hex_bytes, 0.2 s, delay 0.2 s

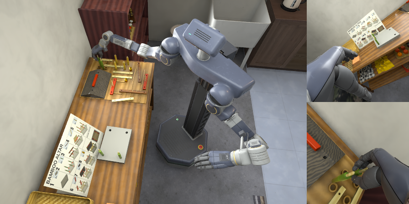R -449 1256 1203, 0 100 0, -99 0 -14, 9, tips 15 36 124, 24 59 125, 6 61 125, -9 41 60, -21 40 54. L 257 978 281, -24 97 2, 97 24 -6, 96, tips 15 12 123, 21 -106 124, 4 -106 125, -13 -107 122, -28 -104 102. Base. Camera 1374, 0 85 53, 100 0 0

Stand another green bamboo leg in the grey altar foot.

80B7F358B800800800FFF8008008008008008008008008008008008008008008008028047FE800800800000800800800800800800800800800800800800800800800800800800
